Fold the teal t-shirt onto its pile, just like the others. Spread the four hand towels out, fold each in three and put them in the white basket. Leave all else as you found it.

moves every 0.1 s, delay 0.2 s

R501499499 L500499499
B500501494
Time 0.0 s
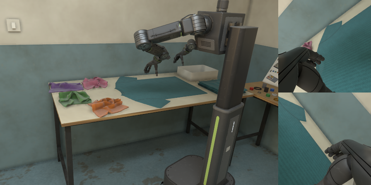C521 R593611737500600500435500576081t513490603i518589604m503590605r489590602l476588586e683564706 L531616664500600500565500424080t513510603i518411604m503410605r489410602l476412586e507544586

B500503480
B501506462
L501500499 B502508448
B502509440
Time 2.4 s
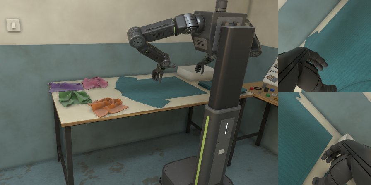C521 R636626713500600501449500586040t513515604i518567605m503569605r490569602l477571592e718562672 L542626643500600501528501404040t513485604i518433605m503432605r490431602l477430591e497541582

R512547474499495500500t500498500 L501546453499506500500
R511550476500495500500 L502551457500505500500e507520499
R509546480500495500500 L504548464500504500500t500501500
R507538485500496500500e495512490 L503539473500503500500
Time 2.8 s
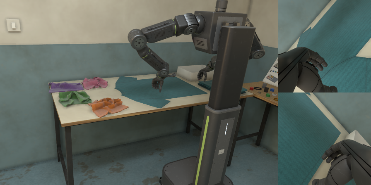C521 R640640704500600500445500583046t512510604i518569605m503569605r490569602l477571592e719565666 L542640628500600500522500402045t513489604i518431605m503432605r490431602l477430591e499545577

R505524491 L503524484
L502512492
hold
hold
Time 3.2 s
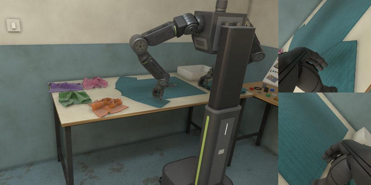C521 R642650700500600500442500581046t512510604i518569605m503569605r490569602l477571592e718568664 L543650621500600500519500402045t513490604i518431605m503432605r490431602l477430591e501550578

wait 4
R501499499
hold
hold
R501505497 L499505498
R501511496 L498511497
R501516494 L498517495
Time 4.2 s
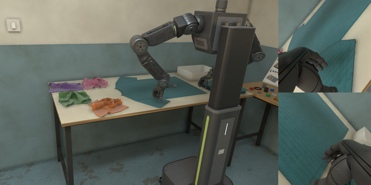C521 R642650700500600500442500581046t512510604i518569605m503569605r490569602l477571592e718568663 L543650621500600500519500402045t513490604i518431605m503432605r490431602l477430591e501550578

R501518494 L498518495
R501517495 L499517496
R501514496 L499513498
R501510498 L500510498
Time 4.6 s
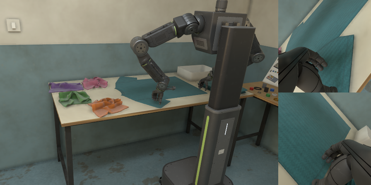C521 R642655699500600500442500581046t512510604i518569605m503569605r490569602l477571592e717571661 L542655620500600500519500402045t513490604i518431605m503432605r490431602l477430591e503554580

R501507499 L500507499
R501505499 L500505499
hold
Lm500499501
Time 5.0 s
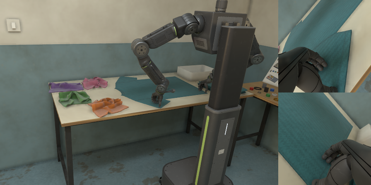C521 R642658698500600500442500581046t512510604i518569605m503569605r490569602l477571592e715573660 L542659619500600500519500402045t513490604i518432605m503432605r490431602l477430591e503555580

L500503499
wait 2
Rt500505500i500495500m500495500r500495500l500495500 Lt500495500i500505500m500505500r500505500l500507500
hold
Rt500505500i500495500r500495500l500495500 Lr500505500l500506500
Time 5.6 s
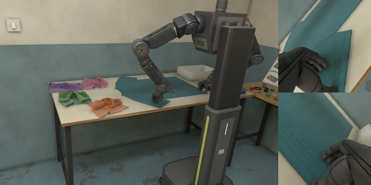C521 R642659698500600500442499581046t512510604i518569605m503569605r490569602l477571592e715573660 L542659619500600501519501402045t513490604i518431605m503432605r490431602l477430591e503556580

Rt500504500i500495500m500495500r500495500l500495500 Lt500495500i500505500m500504500r500505500l500506500
Rt500504500i500495500r500495500l500495500 Li500505500m500504500r500505500l500506500
Rt500504500i500495500m500496500r500495500l500495500 Lt500495500i500505500m500504500r500505500l500506500
Rt500504500i500495500m500496500r500495500l500495500 Li500505500m500504500r500505500l500505500
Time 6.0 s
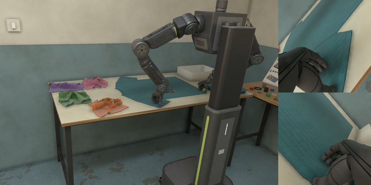C521 R642659698500600500442500581036t512516604i518564605m503564605r490562602l477564592e715573660 L542659619500600500519500402038t512487604i517436605m503437605r490438602l477439591e503556580

Rt500504500i500495500m500496500r500495500l500495500 Lt500495500i500505500m500504500r500505500l500505500
Rt500504500i500495500m500496500r500495500l500495500 Li500505500m500504500r500505500l500504500
Rt500504500i500495500m500496500r500495500l500495500 Lt501495500i500505500m500504500r500505500l500504500
Rt500505500i500495500m500496500r500495500l500495500 Lt501495500i500505500m500504500r500505500l500504500
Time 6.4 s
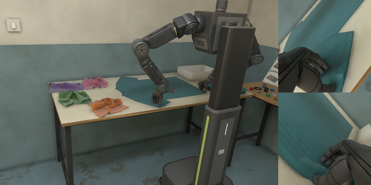C521 R642659698500600500442500581027t512520605i518559605m503559605r490556602l477557592e716573660 L542659619500600500519500402030t512483604i517440605m504441605r490444602l477446591e503555580

Rt500505500i500495500m500496500r500494500l500495500 Lt501495500i500505500m500504500r500505500l500504500
Rt500505500i500495500m500496500r500494500l500495500 Lt500494500i500505500m500504500r500505500l500504500
Rt500505500i500495500m500496500r500494500l500495500 Lt500494500i500506500m500504500r500505500l500504500
Rt500505500i500495500m500496500r500494500l500495500 Lt500494500i500506500m500504500r500505500l500504500
